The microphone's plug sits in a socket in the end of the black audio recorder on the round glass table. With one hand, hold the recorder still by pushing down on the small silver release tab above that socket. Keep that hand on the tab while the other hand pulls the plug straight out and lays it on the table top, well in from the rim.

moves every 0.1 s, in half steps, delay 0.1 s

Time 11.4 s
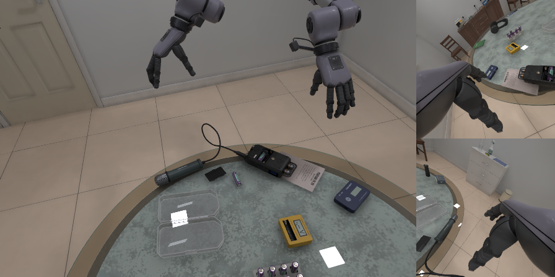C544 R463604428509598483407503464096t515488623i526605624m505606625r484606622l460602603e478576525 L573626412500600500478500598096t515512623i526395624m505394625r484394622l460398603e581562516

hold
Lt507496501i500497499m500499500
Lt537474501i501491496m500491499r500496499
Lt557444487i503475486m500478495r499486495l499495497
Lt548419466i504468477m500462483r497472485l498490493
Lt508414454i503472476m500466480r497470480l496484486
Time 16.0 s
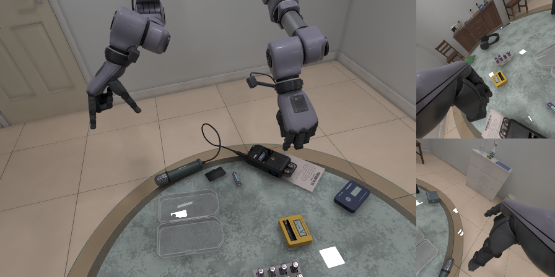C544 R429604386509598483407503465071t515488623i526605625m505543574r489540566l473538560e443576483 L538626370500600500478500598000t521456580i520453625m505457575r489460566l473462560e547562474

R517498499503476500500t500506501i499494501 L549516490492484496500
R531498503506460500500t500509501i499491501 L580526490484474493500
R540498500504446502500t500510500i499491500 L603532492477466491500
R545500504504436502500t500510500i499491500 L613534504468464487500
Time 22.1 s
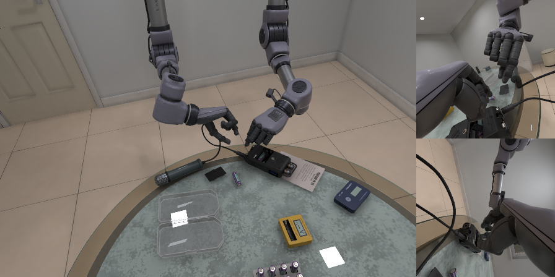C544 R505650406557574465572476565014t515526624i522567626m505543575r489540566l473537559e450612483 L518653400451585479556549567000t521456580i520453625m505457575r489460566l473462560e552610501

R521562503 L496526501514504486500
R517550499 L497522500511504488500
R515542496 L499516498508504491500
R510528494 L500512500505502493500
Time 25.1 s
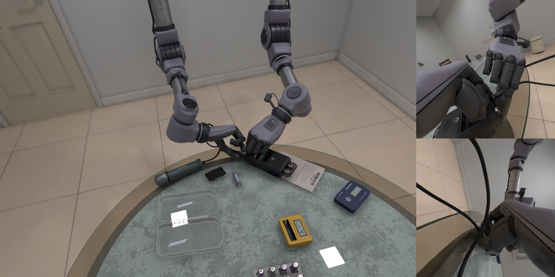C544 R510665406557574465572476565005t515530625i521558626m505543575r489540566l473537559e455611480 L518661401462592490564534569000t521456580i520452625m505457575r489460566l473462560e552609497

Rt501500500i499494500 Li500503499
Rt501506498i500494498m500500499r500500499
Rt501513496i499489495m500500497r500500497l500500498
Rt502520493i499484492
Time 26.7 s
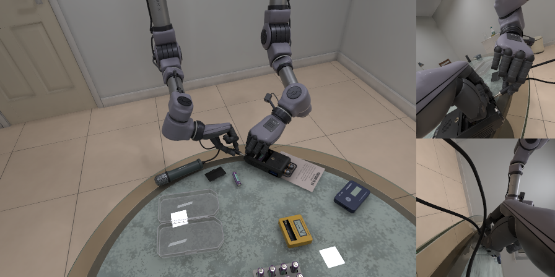C544 R505665409557574465572476565001t513534624i521555626m505544563r488542556l473539552e450612485 L518661401462592490564534569000t521456580i520453625m505457575r489460566l473462560e552609497

R485500513t505517495r500501500l500501499
R491500508
Rt504518494m500501500
Li500503499
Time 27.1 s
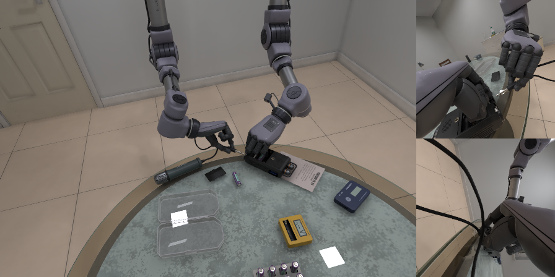C544 R502665412557574465572476565001t513534624i521555626m505544563r488543556l472540551e448612487 L518661401462592490564534569000t521456580i520453625m505457575r489460566l473462560e552609497

hold
R498500501
hold
R500500503
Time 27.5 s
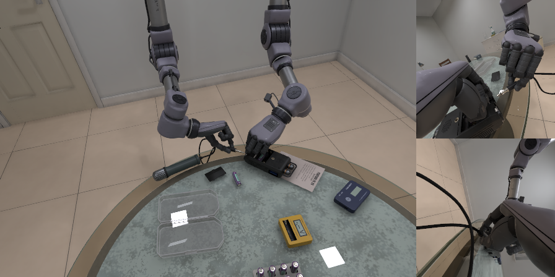C544 R502665411557574465572476565001t512534624i521555626m505545563r488543556l472540551e448612486 L518661401462592490564534569000t521456580i520453625m505457575r489460566l473462560e552609497

R500502506
hold
hold
R500500500
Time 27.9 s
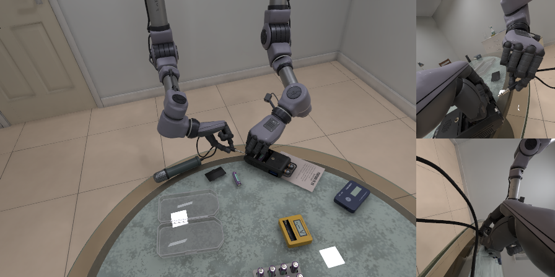C544 R502665412557574465572476565001t512534624i521555626m505545563r488543556l472540551e448612487 L518661401462592490564534569000t521456580i520453625m505457575r489460566l473462560e552609497

hold
hold
hold
hold
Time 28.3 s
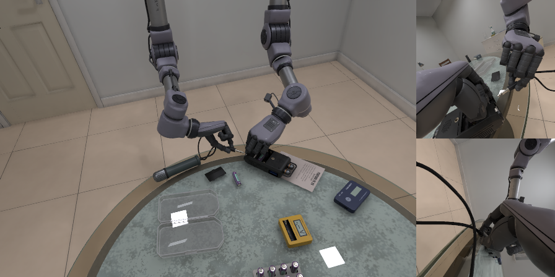C544 R502665412557574465572476565001t512534624i521555626m505545563r488543556l472540551e448612487 L518661401462592490564534569000t521456580i520453625m505457575r489460566l473462560e552609497

hold
hold
Li500504498
hold
hold
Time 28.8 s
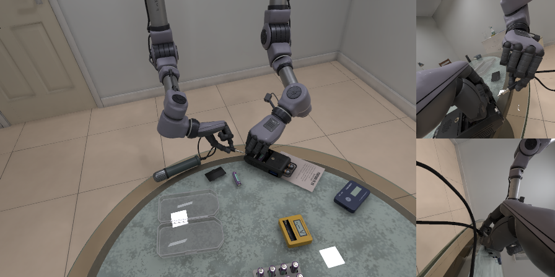C544 R502665412557574465572476565001t512534624i521555626m505545563r488543556l472540551e448612487 L518661401462592490564534569000t521456580i520453624m505457575r489460566l473462560e552609497

R489494483500506500500
R479488460500514500500 Li500505498
R480484439500520500500
R492482428500522500500 Li500506498
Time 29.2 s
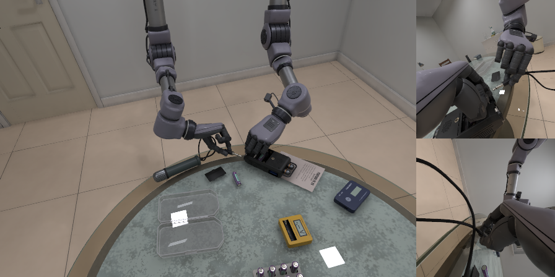C544 R499663404554574460577476559001t512534624i521555626m505545563r488543556l472540551e445611483 L517661401462592490564534569000t521456580i520453624m505457575r489460566l473462560e552609497

R506480424500516500500 Li500504498
R518480422 Li500506498
R529482426500508500500 Li500505498
R540482432500514500500 Li500504499
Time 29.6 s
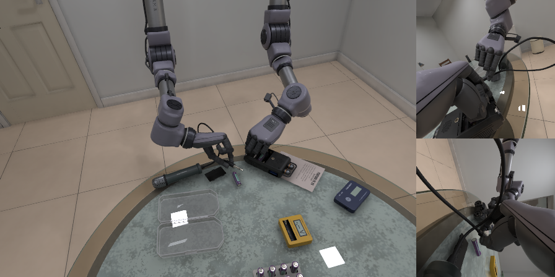C544 R502659386550574456582476551001t512534624i521555626m505545563r488543556l472540551e449608470 L517661401462592490564534569000t521456580i520454624m505457575r489460566l473462560e552609497

R552482443500522500500 Li500504499
R560484447500530500500 Li500503499
R564494451498534501500
R560508457498532501500
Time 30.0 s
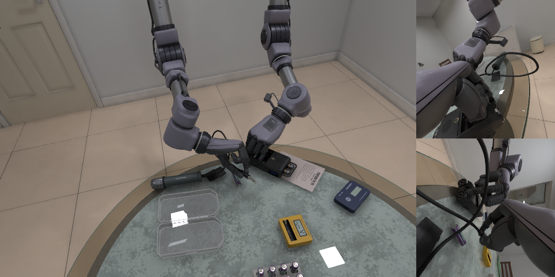C544 R514656374540574447591475534001t512534624i521555626m505545563r488543556l472540551e461606466 L518661401462592490564534569000t521456580i520453624m505457575r489460566l473462560e552609497

R547522468500524500500
R530534477500516500500
R517536486
R508530494498504501500
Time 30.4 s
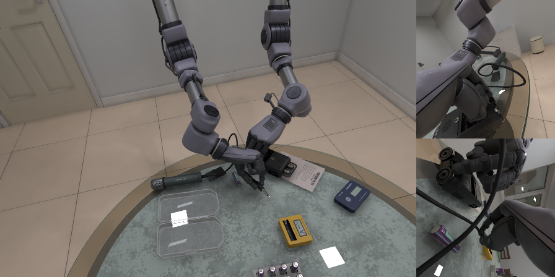C544 R521662368534574442594475523001t512534624i521555626m505545563r488543556l472540551e467603461 L518661401462592490564534569000t521456580i520453624m505457575r489460566l473462560e552609497

R503526497
R503520500
hold
R498504501 Li500503499
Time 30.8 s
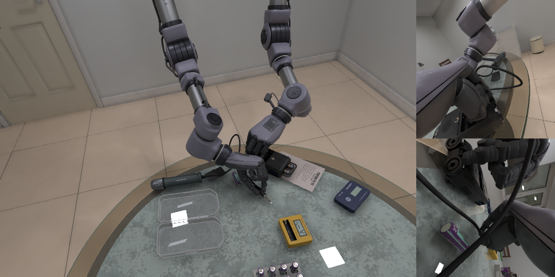C544 R522666367533574442595476522001t512534624i521555626m505545563r488543556l472540551e468602459 L518661401462592490564534569000t521456580i520454624m505457575r489460566l473462560e552609497

hold
Li500502499
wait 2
Li500501500
R503502503
hold
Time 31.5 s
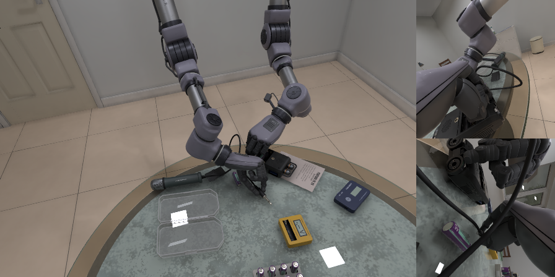C544 R522666367533574442595476522001t512534624i521555626m505545563r488543556l472540551e468602459 L518661401462592490564534569000t521456580i520454624m505457575r489460566l473462560e552609497

Rt506517494i498483492
hold
hold
Rt504512497i499489496
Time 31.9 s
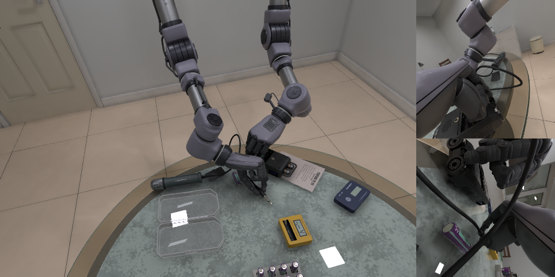C544 R522666367533574442595476522001t512534624i521555625m505545563r488543556l472540551e468601459 L518661401462592490564534569000t521456580i520454624m505457575r489460566l473462560e552609497

Rt501503499i500497499 Li500501499
Rt500499500i500501500
Li500499500
Li500499500
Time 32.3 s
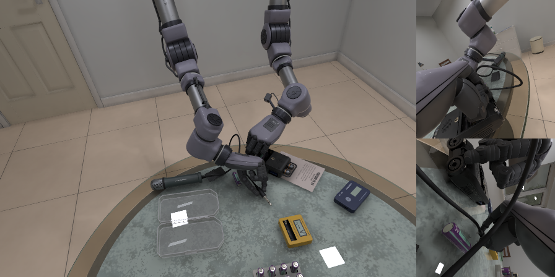C544 R522666367533574442595476522004t512532624i521557626m505545563r488543556l472540551e468602459 L518661401462592490564534569000t521456580i520454624m505457575r489460566l473462560e552609497

Rt500499500i500501500
Rt500497500i500503500
Rt502494500i501508499m500499504r500498504l500499503
Rt503496500i501506500m500498507r500499505l501498505
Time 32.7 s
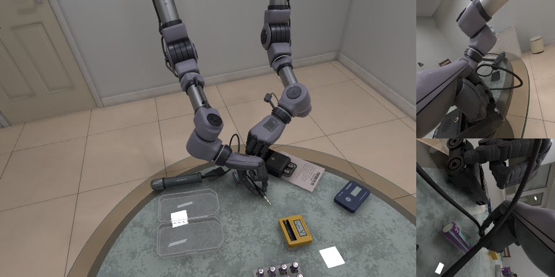C544 R522666367533574442595476522007t512530624i521559626m505545563r488543556l472540551e468602459 L518661401462592490564534569000t521456580i520454624m505457575r489460566l473462560e552609497

Rt502499500m500498508r500499505l501498506 Li500498500
Rt502500500m500500506r500499505l500499505
Rm500500504r500499504
Rt502501501r500499503l500500502 Li500497501
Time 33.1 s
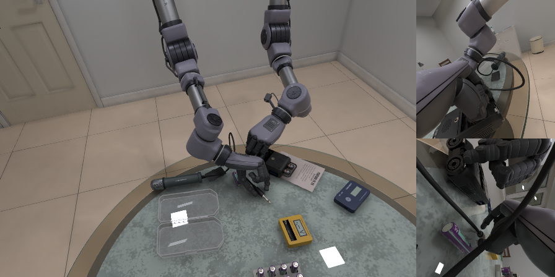C544 R522666367533574442595476522011t514528624i522564626m505543572r489541563l473538558e468602459 L518661401462592490564534569000t521456580i520454624m505457575r489460566l473462560e552609497

Rt502501501
Rt503500501m500500501 Li500496501
R501502502t503500500r500500501 Li500496501
R501498502t503498500i500502500 L500504503i500495501
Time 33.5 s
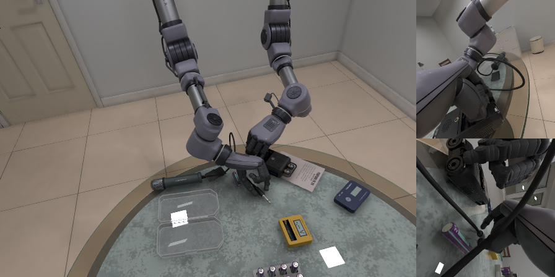C544 R522666367532574441595476522010t514528625i522564626m505543574r489540565l473538559e468602459 L518661401462592490564534569000t521456580i520453624m505457575r489460566l473462560e552609497

R500488503t503494500i501505500 L501494504500498503500
R497472500t502489500i501508500 L502478506497498505500i501494501
R493450498t499489500i501510500 L506456510492498509500
R486430493i501508500 L513440512489496512500i500498501
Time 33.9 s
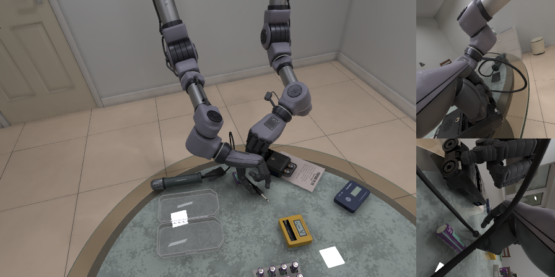C544 R522662367532575442595476522022t517520625i523571626m505543574r489540566l473538559e468603462 L518657402459591488562537569000t521456580i520452625m505457575r489460566l473462560e552610500

R477424491t498497500 L522436520489496512500i500501500
R468424487 L529436528489496515500
R463428484 L534440534489496515500
R464438486 L534450534490496513500
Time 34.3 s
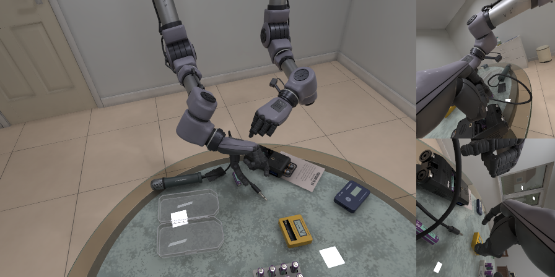C544 R516645365532574442595476522030t515515625i523577626m505543574r489540566l473538559e465604464 L523643407452585479556548567000t521456580i520453625m505457575r489460566l473462560e555612510

R471454488 L529464528491498511500
R479470491 L520478520494498508500
R490486495
L501498502
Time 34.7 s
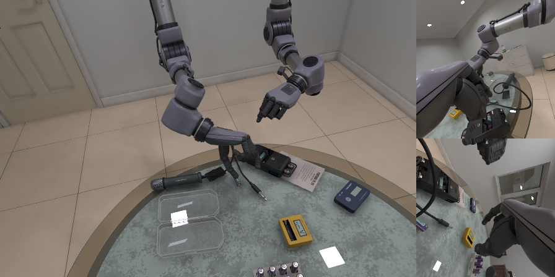C544 R510637363532574442595476522030t515515625i523577626m505543574r489540566l473538559e461604462 L528636412447580473551556565000t521456580i520453624m505457575r489460566l473462560e558613516

hold
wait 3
L501502502
hold
hold
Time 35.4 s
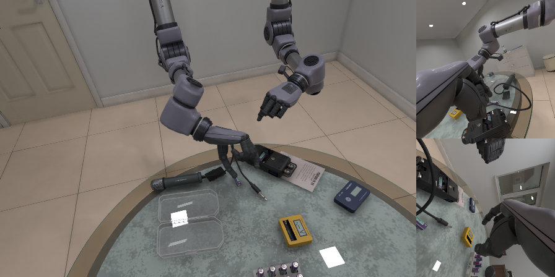C544 R510637363533574442595476522030t515515625i523577626m505543574r489540566l473538559e461604462 L528636412447580474551556565000t521456580i520453624m505457575r489460566l473462560e558613516

hold
hold
hold
hold
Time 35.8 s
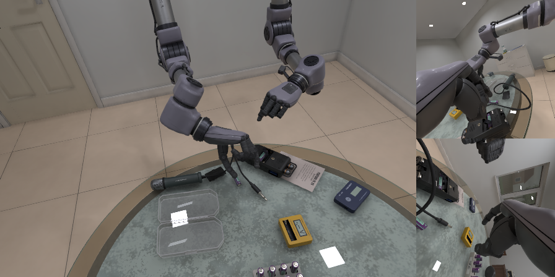C544 R510637363533574442595476522030t515515625i523577626m505543574r489540566l473538559e461604462 L528636412447580474551556565000t521456580i520453624m505457575r489460566l473462560e558613516

hold
hold
hold
hold
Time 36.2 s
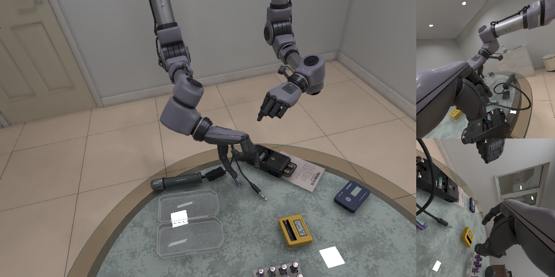C544 R510637363533574442595476522030t515515625i523577626m505543574r489540566l473538559e461604462 L528636412447580474551556565000t521456580i520453624m505457575r489460566l473462560e558613516

done
